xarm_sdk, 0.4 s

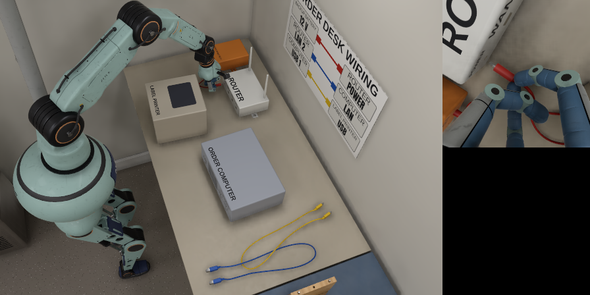R 562 256 29, 19 1 -98, -98 -8 -19, 13, tips 0 28 102, 8 1 134, -8 1 134. Base. Camera 186 -856 1308, 19 52 -83, 94 -34 1
arm.set_servo_cartesian([561.9, 255.7, 28.7, -169.2, -0.3, -85.3])
arm.set_gripper_position(80)
arm.move_thumb(0.0, 28.1, 101.8)
arm.move_index(8.2, 1.3, 134.4)
arm.move_middle(-7.6, 1.0, 134.4)
base.move(0.0, 0.0, 0.0)

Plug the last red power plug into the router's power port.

arm.set_servo_cartesian([564.3, 253.9, 29.0, -169.1, -0.3, -85.3])
arm.set_gripper_position(3)
arm.move_thumb(0.0, 28.0, 101.4)
arm.move_index(-1.9, 0.4, 128.5)
arm.move_middle(2.5, -0.4, 128.3)
base.move(0.1, 0.0, 0.0)
